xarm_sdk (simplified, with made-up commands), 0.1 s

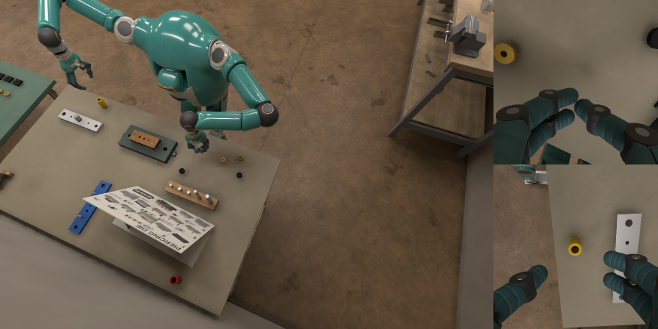R 294 -372 1068, 1 0 -100, 100 0 1, 53, tips 0 -36 145, 12 34 146, -12 34 146. L 366 232 932, 0 -1 -100, 49 -87 1, 0, tips 0 7 145, 12 -6 146, -12 -8 146. Base. Camera 778 660 1983, -36 -17 -92, -37 93 -2
right.set_servo_cartesian([293.8, -371.8, 1068.4, 179.4, 0.2, 89.9])
right.set_gripper_position(358)
right.move_thumb(0.0, -35.8, 144.8)
right.move_index(11.5, 34.4, 146.3)
right.move_middle(-11.5, 34.4, 146.2)
left.set_servo_cartesian([365.6, 232.4, 932.0, 179.5, 0.0, 29.1])
left.set_gripper_position(0)
left.move_thumb(0.0, 7.4, 145.1)
left.move_index(11.5, -5.9, 146.4)
left.move_middle(-11.5, -8.1, 146.5)
base.move(0.0, 0.0, 0.0)

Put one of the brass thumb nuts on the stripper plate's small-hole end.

right.set_servo_cartesian([293.9, -372.0, 1068.3, 179.4, 0.2, 89.9])
right.set_gripper_position(359)
right.move_thumb(0.0, -35.7, 144.7)
right.move_index(11.5, 35.5, 146.3)
right.move_middle(-11.5, 35.5, 146.2)
left.set_servo_cartesian([363.6, 238.9, 938.1, 179.5, 0.0, 30.1])
left.set_gripper_position(97)
left.move_thumb(0.0, 20.5, 145.1)
left.move_index(11.5, -19.4, 146.4)
left.move_middle(-11.5, -19.1, 146.5)
base.move(0.1, 0.0, 0.0)
